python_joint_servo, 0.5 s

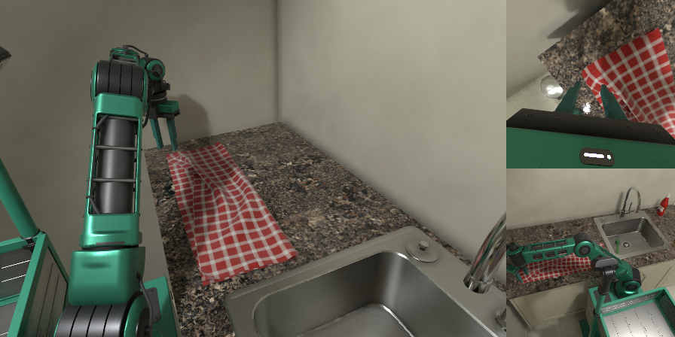R joints -69 42 24 59 62 71 -24, 458 614 968, 0 0 -100, 77 -64 0, 50. Camera 396 -430 1444, 30 81 -51, 92 -38 -5
arm.servo_j([-1.199, 0.736, 0.412, 1.034, 1.076, 1.244, -0.416])
arm.gripper.move(0.050)

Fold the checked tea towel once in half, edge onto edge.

arm.servo_j([-1.145, 0.730, 0.473, 1.112, 0.971, 1.188, -0.526])
arm.gripper.move(0.045)
